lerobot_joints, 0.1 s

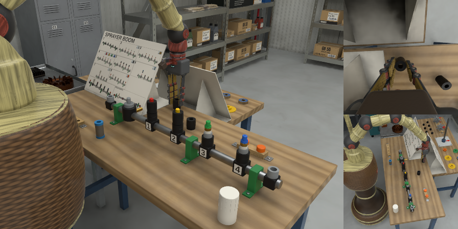R joints -17 44 30 67 0 38 4, 680 195 43, -1 0 -100, 21 -98 0, 32. Torso joints 313. Base. Camera -4 -799 558, 50 75 -43, 83 -55 0
{"j1.pos": -16.6, "j2.pos": 44.2, "j3.pos": 30.5, "j4.pos": 66.9, "j5.pos": 0.1, "j6.pos": 38.4, "j7.pos": 4.3, "grip.pos": 24, "t1.pos": 313.0, "forward.pos": 0.0, "left.pos": 0.0, "turn_left.pos": 0.0}

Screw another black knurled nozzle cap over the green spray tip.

{"j1.pos": -16.7, "j2.pos": 40.9, "j3.pos": 29.8, "j4.pos": 68.5, "j5.pos": 0.1, "j6.pos": 40.9, "j7.pos": 4.3, "grip.pos": 0, "t1.pos": 313.1, "forward.pos": 0.0, "left.pos": -0.1, "turn_left.pos": 0.0}
